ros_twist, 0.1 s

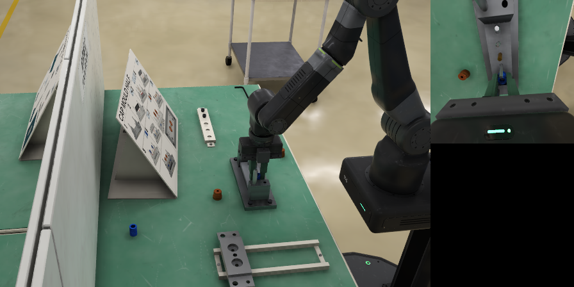R 464 -31 65, 0 0 -100, -100 1 0, 18. Base. Camera 797 1026 917, -16 -81 -56, -99 17 4

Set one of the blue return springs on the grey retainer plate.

twist: {linear: {x: -0.007, y: -0.004, z: -0.025}, angular: {x: 0.00, y: 0.00, z: 0.00}}
gripper: {position: 0.000}
cmd_vel: {linear: {x: 0.000, y: 0.000}, angular: {z: 0.00}}
